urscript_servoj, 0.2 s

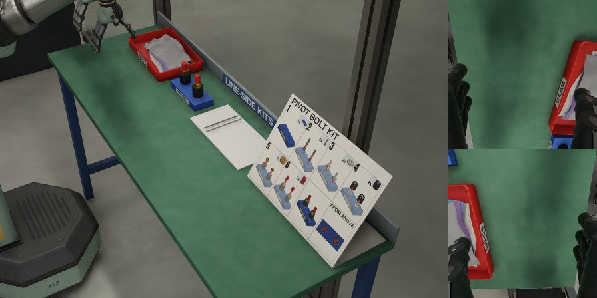R joints 117 22 -111 115 -70 15 3, 467 -72 190, 5 1 -100, -100 3 -5, 126, tips 0 -76 145, 23 74 147, 0 74 147, -23 74 147. L joints 118 29 -113 118 -71 14 -4, 468 123 188, 5 1 -100, 100 -1 5, 126, tips 0 76 145, 23 -74 147, 0 -74 147, -23 -74 147. Torso joints 743. Base. Camera -146 -1863 1224, 40 66 -64, 86 -51 0
servoj([2.0421, 0.3870, -1.9402, 2.0027, -1.2165, 0.2653, 0.0504]) # right
rq_move(0) # right
set_thumb([0.000, -0.076, 0.145]) # right
set_index([0.023, 0.074, 0.147]) # right
set_middle([0.000, 0.074, 0.147]) # right
set_ring([-0.023, 0.074, 0.147]) # right
servoj([2.0535, 0.5122, -1.9723, 2.0566, -1.2427, 0.2453, -0.0699]) # left
rq_move(0) # left
set_thumb([0.000, 0.076, 0.145]) # left
set_index([0.023, -0.074, 0.147]) # left
set_middle([0.000, -0.074, 0.147]) # left
set_ring([-0.023, -0.074, 0.147]) # left
set_torso([0.743])
set_base([0.000, 0.000, 0.0000])

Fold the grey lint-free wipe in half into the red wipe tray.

halt
